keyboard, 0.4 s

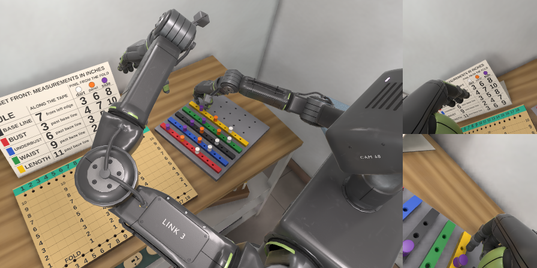R 68 931 826, 0 100 1, -73 0 68, 16, tips 16 25 124, 15 70 125, 7 43 68, -10 41 60, -21 39 55. L -93 558 582, 0 100 0, 74 0 -67, 96, tips 15 12 123, 21 -106 124, 4 -106 125, -13 -107 122, -28 -104 102. Base. Camera 988, 6 81 59, 100 -7 0

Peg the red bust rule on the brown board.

R> r29 x1 index 0 -2 0 middle 0 -1 3 ring 0 1 4 little 0 1 2
